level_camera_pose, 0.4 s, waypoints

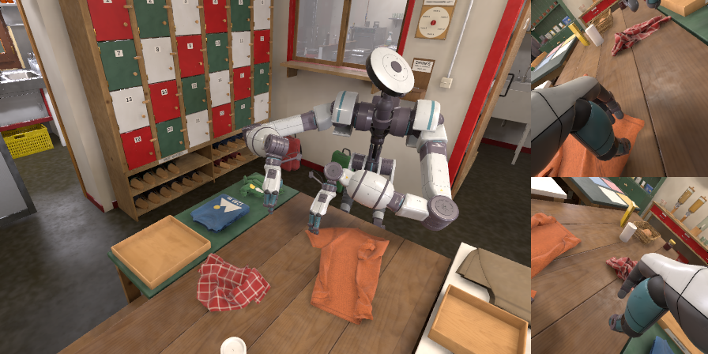R 41 726 1001, 0 100 0, -27 0 -96, 21, tips 21 29 153, 22 87 155, 9 54 93. L 239 857 1037, 1 100 1, 43 -1 90, 40, tips 21 -28 153, 29 -88 154, 6 -88 154. Base. Camera 902, 1 51 86, 100 -2 0
R510682500500600500473500404021t500500500i500500500m500500500 L560714509501600501543499590040t500500500i500500500m500500500 B500500500

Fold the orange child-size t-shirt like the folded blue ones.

L560720509501600501543499590041
